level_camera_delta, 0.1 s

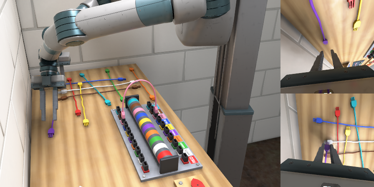R -405 652 1352, -2 99 12, 99 1 12, 23. L -363 631 1005, 6 79 -61, 100 -1 8, 32. Base. Camera 710, 0 46 89, 100 1 0

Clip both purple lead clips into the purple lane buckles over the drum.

R506499498493503499477 L499518499494498500500 B500500500
